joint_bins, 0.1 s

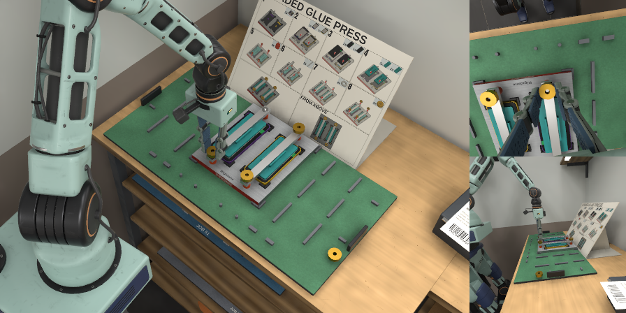R joints -28 33 -32 119 29 35 156, 451 6 77, 0 -1 -100, 0 100 -1, 27. Torso joints 415. Base. Camera -250 -516 1137, 52 34 -78, 56 -83 1

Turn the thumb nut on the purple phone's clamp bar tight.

127 128 127 128 129 128 132 0 128 128 128 128
